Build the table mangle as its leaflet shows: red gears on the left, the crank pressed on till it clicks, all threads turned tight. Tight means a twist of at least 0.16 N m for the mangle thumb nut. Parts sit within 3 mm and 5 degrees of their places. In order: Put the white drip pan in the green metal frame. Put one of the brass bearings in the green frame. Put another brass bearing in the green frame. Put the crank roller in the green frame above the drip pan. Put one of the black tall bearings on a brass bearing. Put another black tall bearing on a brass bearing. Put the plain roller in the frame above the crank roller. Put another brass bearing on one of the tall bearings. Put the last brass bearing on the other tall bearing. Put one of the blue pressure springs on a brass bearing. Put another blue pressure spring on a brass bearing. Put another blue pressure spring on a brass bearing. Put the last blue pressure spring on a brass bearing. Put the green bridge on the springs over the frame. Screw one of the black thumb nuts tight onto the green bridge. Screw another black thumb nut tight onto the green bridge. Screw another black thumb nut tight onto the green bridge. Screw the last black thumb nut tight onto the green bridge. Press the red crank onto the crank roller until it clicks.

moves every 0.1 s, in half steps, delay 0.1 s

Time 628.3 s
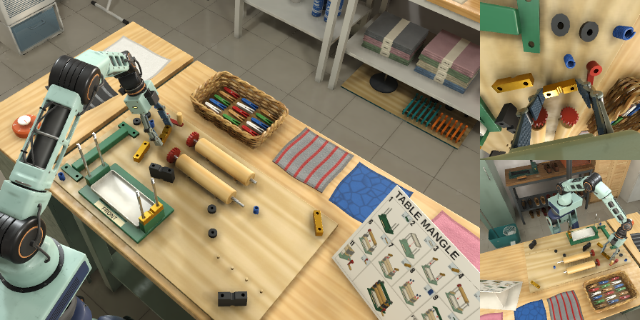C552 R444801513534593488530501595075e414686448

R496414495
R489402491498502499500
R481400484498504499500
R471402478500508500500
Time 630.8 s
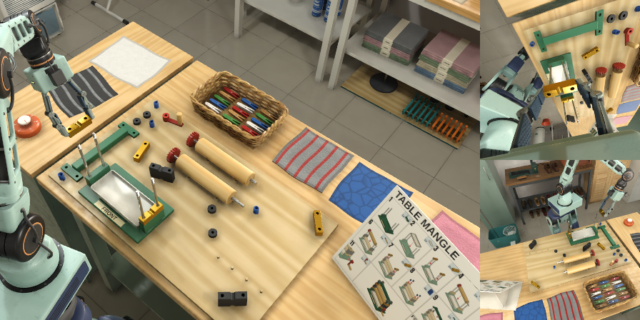C552 R394749472527593475564501576075e390648410

hold
R502500497
R504502493
R507502492
R506502494
R506502494
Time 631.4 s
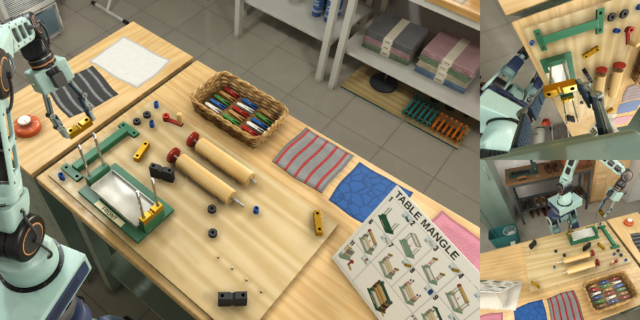C552 R395749471527593475564501576075e390647409

R505502491498500499500
R506502490
R507502492
R507502492
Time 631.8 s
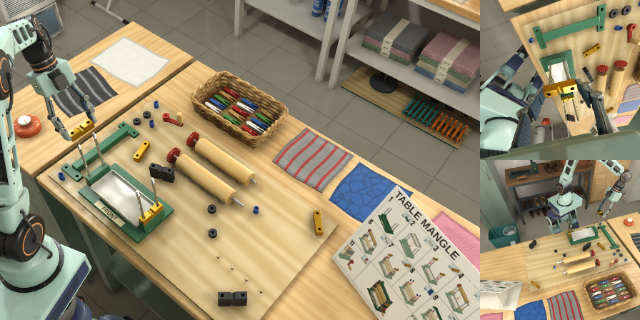C552 R396750469528593474564502576075e390647408

R507502492
R507504492
R507504492
R506504494
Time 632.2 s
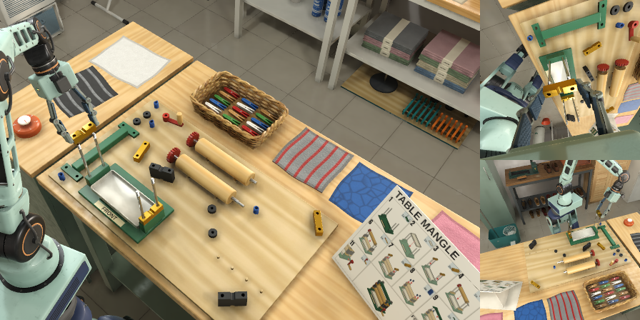C552 R398751468528593474564502576075e390647407

R503506495
R502508497
R501510498
R500510500
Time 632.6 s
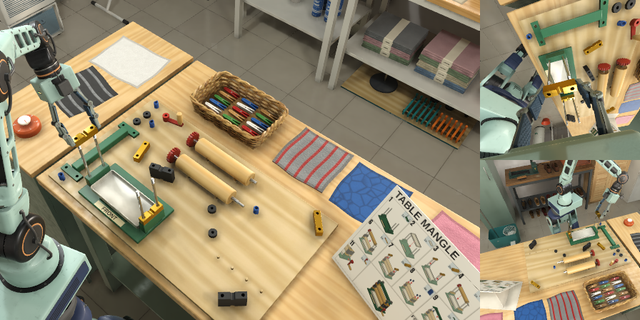C552 R399752467528593474564502576075e390646407

R499510502
R499510502
R500510500
R500508500
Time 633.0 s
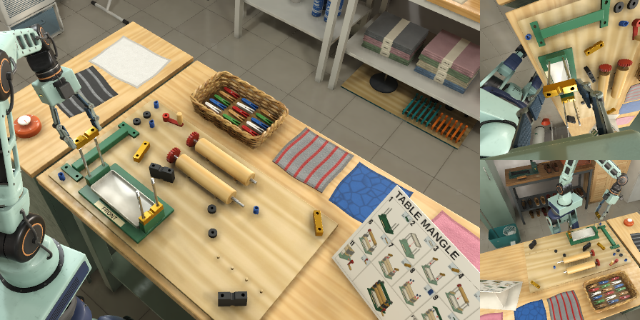C552 R399755467528593474564502576075e391647409

R500508500
R500510500
R500510500
R498506499
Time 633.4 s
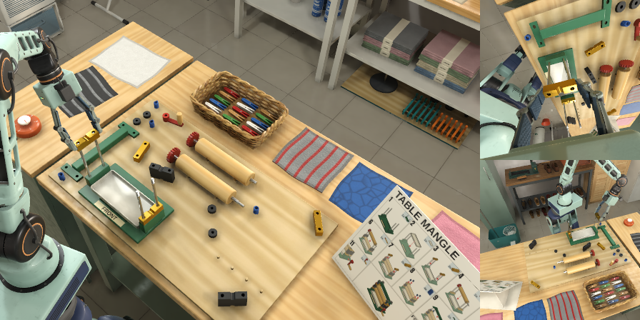C552 R399757467528593474565502576075e391647409

hold
hold
hold
R500518500
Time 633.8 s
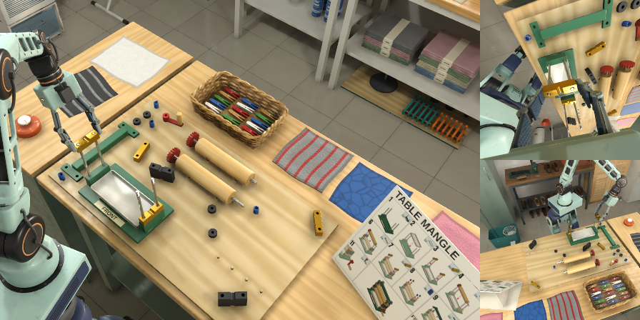C552 R399758467528593474564502576075e391648410

R500538500
R502556501
R499566502e515518537
R499572502
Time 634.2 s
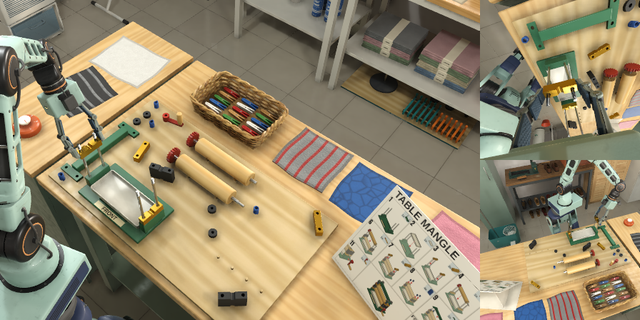C552 R399768467528592474565502576075e392649414

R500570500
R500562500
R500556500
R499546502
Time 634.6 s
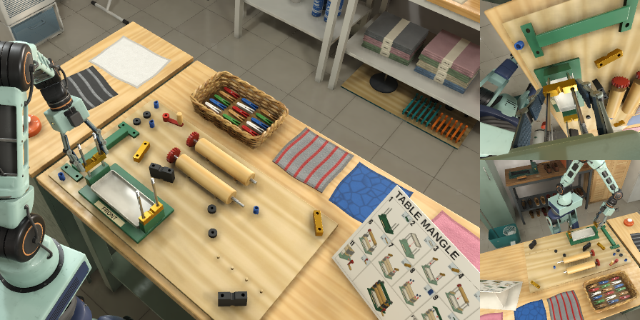C552 R399784467528592474565502576075e394656425

R499538502
R500526500
R500516500
R500508500
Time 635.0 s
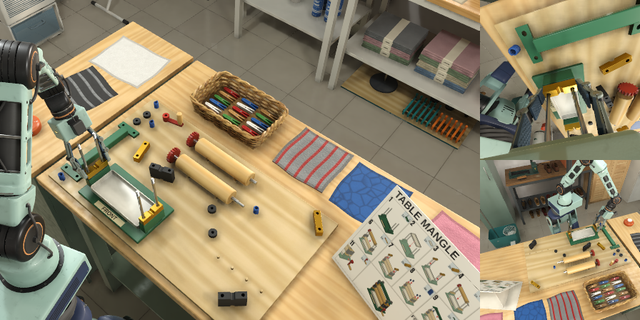C552 R399791467528593474564502576075e394658429

hold
hold
R500500500
R500500500500500500513
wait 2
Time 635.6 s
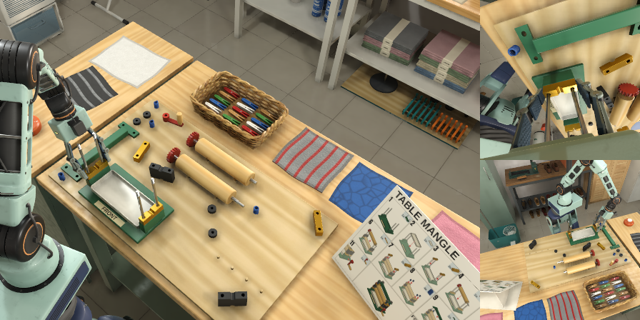C552 R399791467528593475564502576080e394659429

hold
hold
hold
R500478500
R500454500
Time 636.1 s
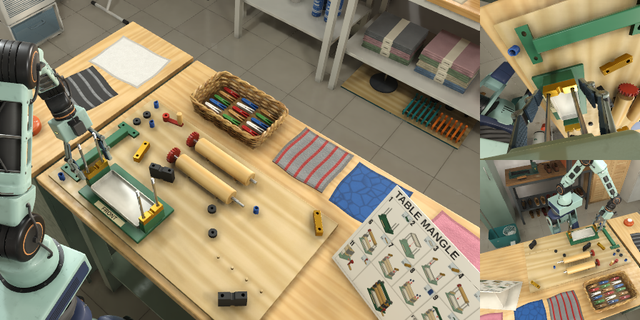C552 R399791467528593474565502576088e394659429

R501424498
R501406498
R498392499
R501390498
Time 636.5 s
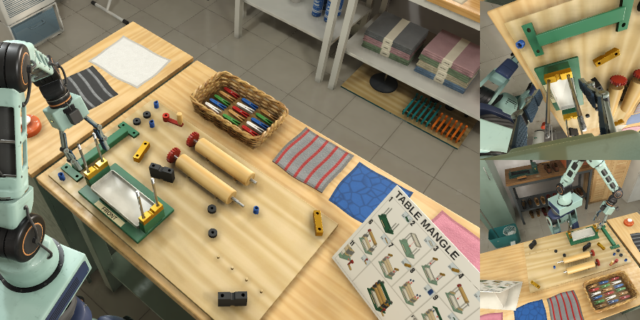C552 R399776467528593475564501577089e393652419

R507398497
R517410499500500500480
R548434498502500504500
R579464496505500508500
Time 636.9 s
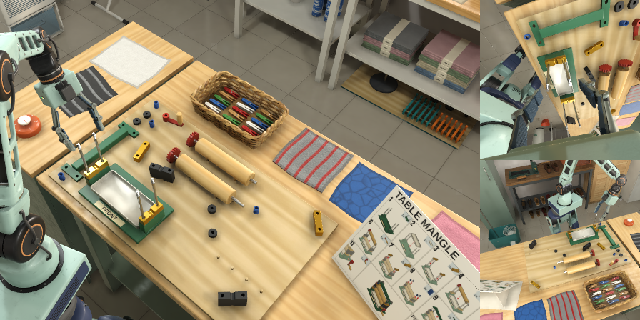C552 R400754467528593476564501577088e391646406

R601490495508500510500
R606510494509500508500
R609524493509500508500
R608532495508500510500
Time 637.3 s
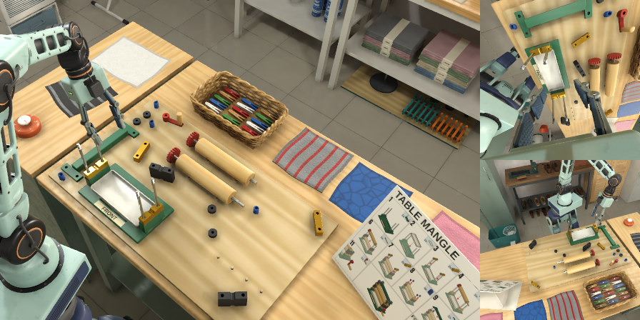C552 R420750466521596481564501577068e394645400

R608538495508500510500
R606540494509500508500
R602542494509500508500
R599544494509500508500
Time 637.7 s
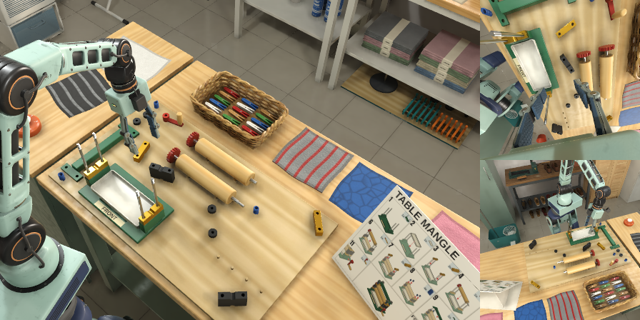C552 R446759464512598488564502577068e406648403

R603548496509500508500
R599552494509500508500
R595552494509500508500
R586548496510500506500
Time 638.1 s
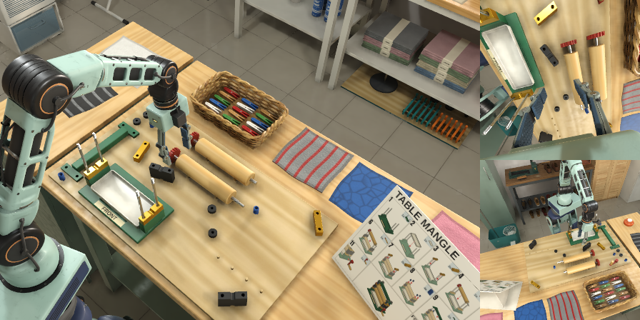C552 R468770463505600494564501576068e421655408

R572544497507500504500
R556538496505500503500
R535528500503500502500
R519518500
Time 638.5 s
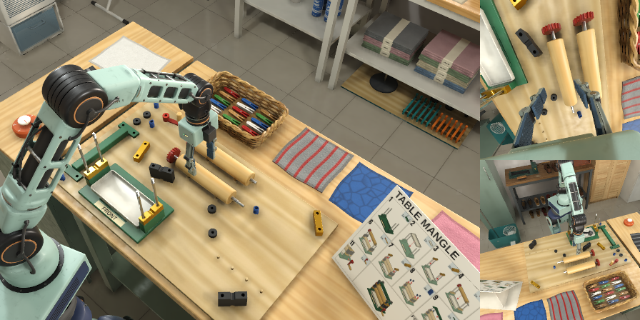C552 R481779463500600499564501576068e430660409

R507510500503500499500
hold
hold
hold
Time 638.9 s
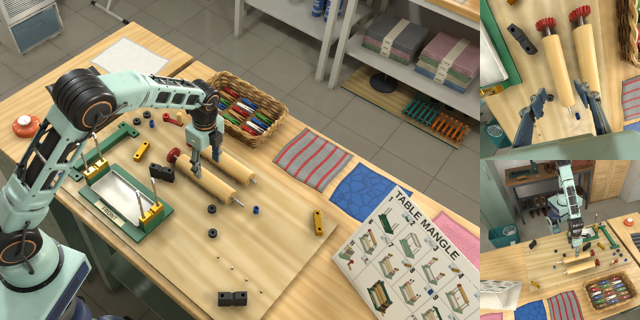C552 R484781462500600500565500576069e433662409

R496514507
R493528512497500501500
R491540515
R490546517
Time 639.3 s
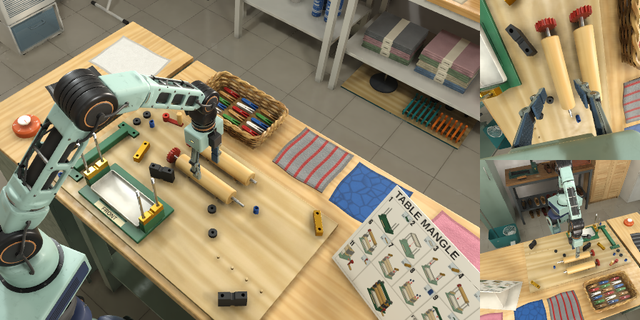C552 R483784464500600500565500576068e434664411

R493552512
R497552505
R499546502
R499540502
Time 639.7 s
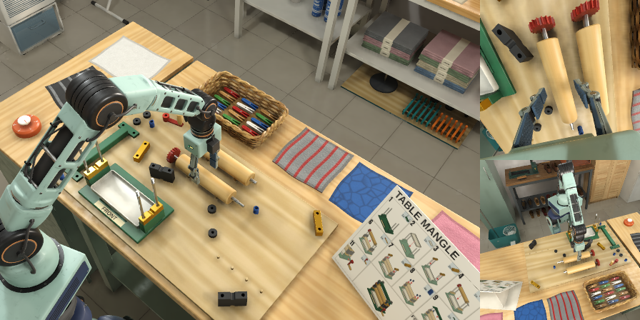C552 R482796466500600499565501576068e438670416

R500528500
R500518500
R500508500
hold
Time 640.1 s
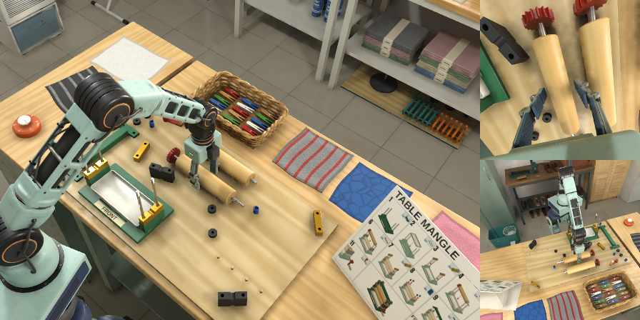C552 R482802466500600499565501576068e439672417

hold
R500500500499500502469
hold
hold
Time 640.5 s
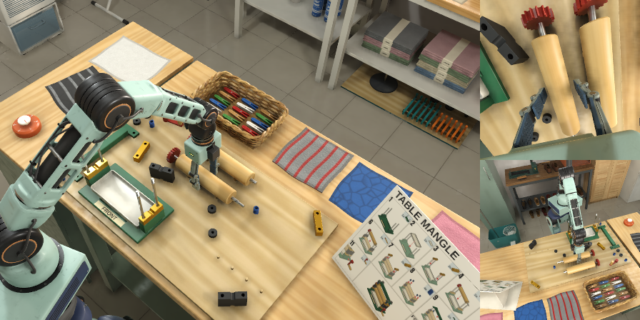C552 R482802466499600499565502576064e439672418

hold
hold
hold
hold
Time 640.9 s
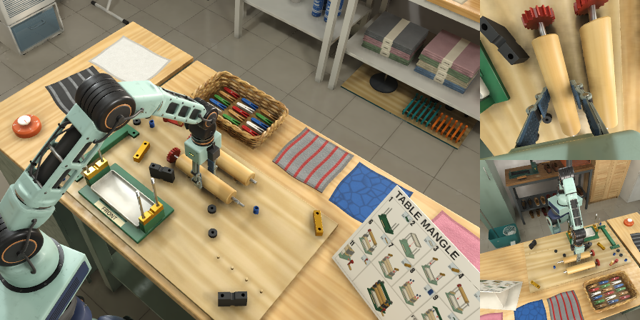C552 R482802466499600499565502576048e439672418

hold
R500480500
R498456499
R492426498
R481404493
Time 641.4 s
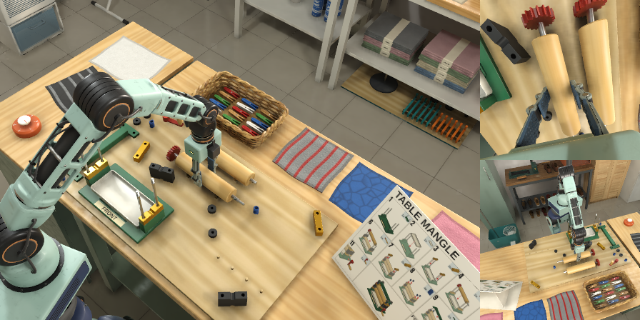C552 R481796466499600499565502576048e436668415

R464396490
R451400485
R439408482500500500500
R431414479
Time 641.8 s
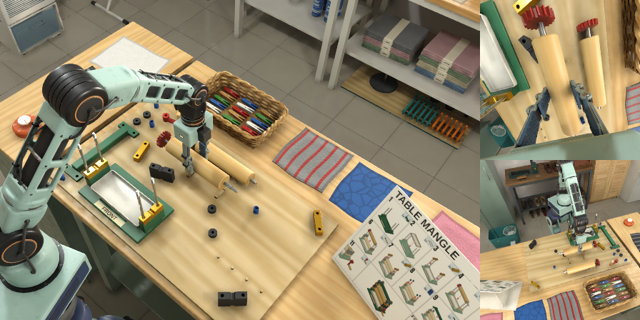C552 R473775464500600499565501576048e424655406

R423420477
R421426476
R419432475
R415438475
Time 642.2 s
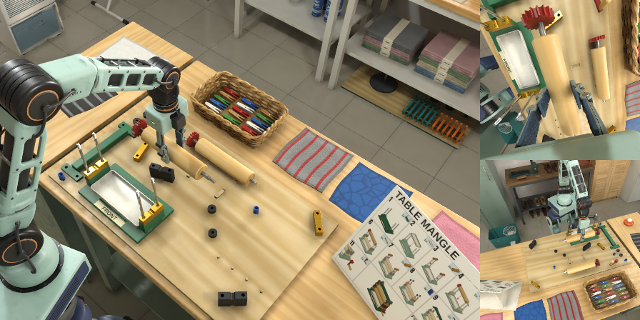C552 R456759459500600499564501576048e407646396

R410442474
R407448472
R408458470
R413472474
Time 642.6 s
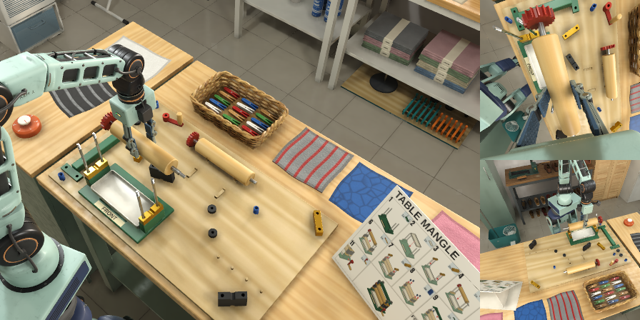C552 R440748453500600499564501576048e394642387

R428492480
R446510484
R467518492
R486518496
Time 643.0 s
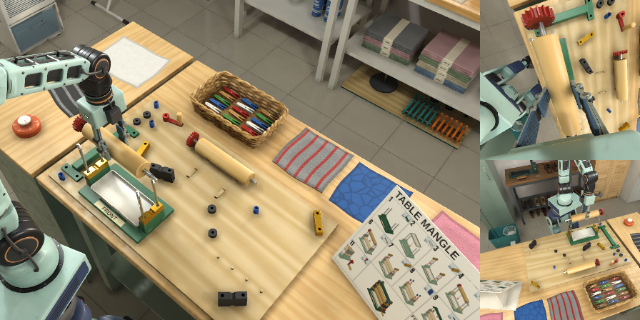C552 R424746448500600499564501576048e384641379

hold
R500502500
hold
hold
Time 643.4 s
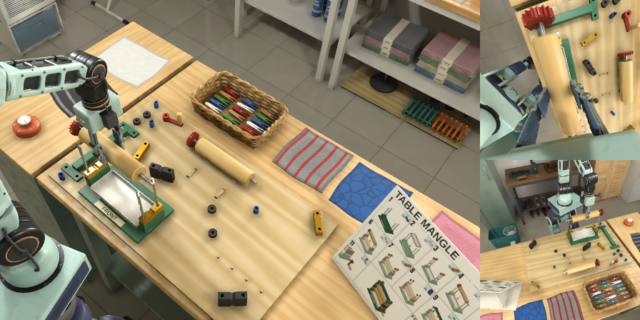C552 R422749448500600499564501576048e384641379

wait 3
R500514500
R500534500
R500554500
R500566500
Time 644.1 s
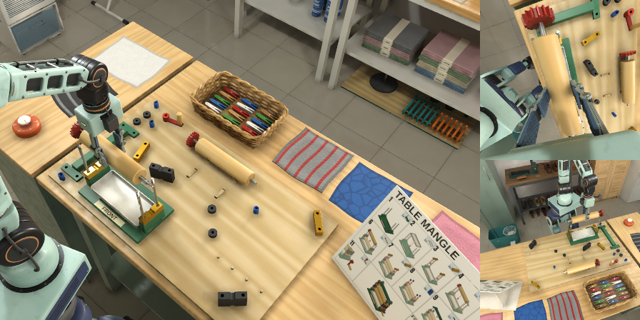C552 R422753448500600498564501576048e386641380

R500572500
R500570500
R500560500
R500552500
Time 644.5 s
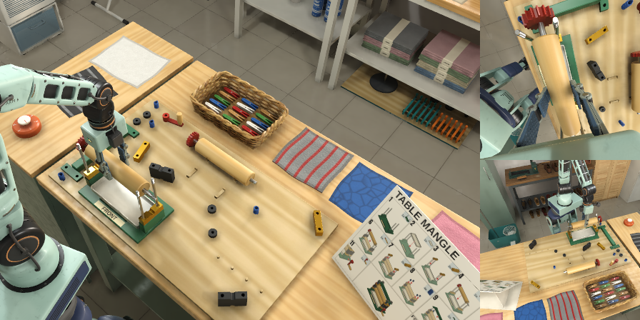C552 R422769448500600498565502576048e393642388

R500540500
R500532500
R498522499
R498514499
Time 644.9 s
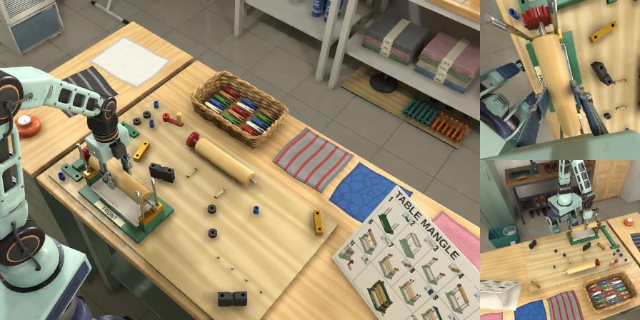C552 R422779448500600498565501576048e399644394

hold
hold
hold
hold
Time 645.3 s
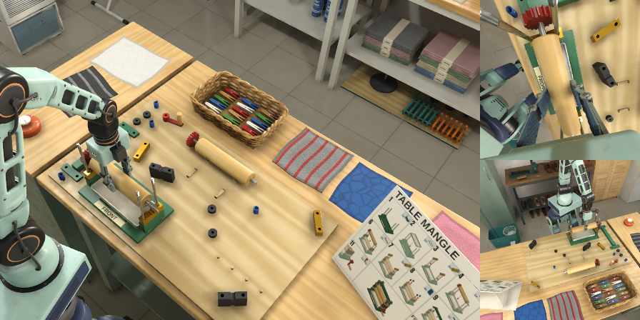C552 R422781448500600498565501576048e400644396

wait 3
R501498498
R504502498
R504506498
R501506498
R500506500
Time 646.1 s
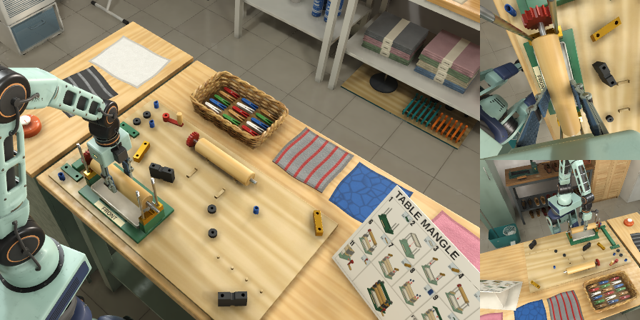C552 R423783447500600498565501576048e401645396

R500508500
R500508500
R501506498
R501506498502500501500
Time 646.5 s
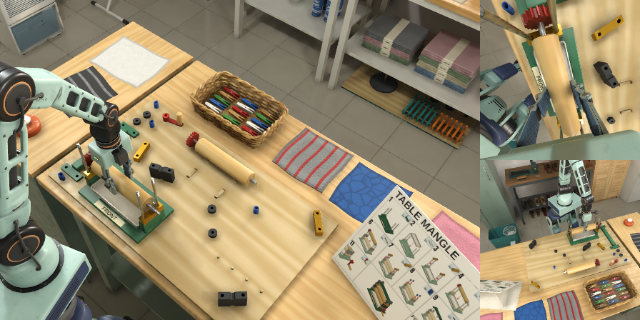C552 R423785447500600498565501576048e403645398

R500508500
R500508500
R498508499
R498506499
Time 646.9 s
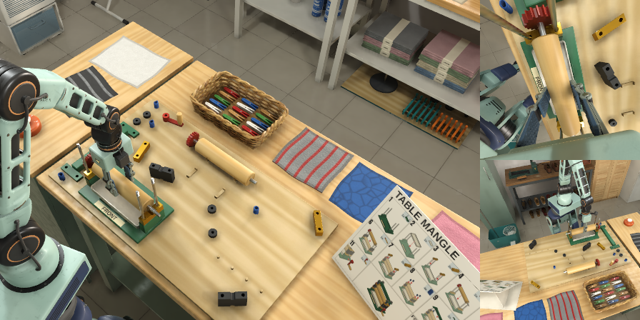C552 R423787447499600499565501576048e404646400

R500506500
R500506500
R500508500
R499508502
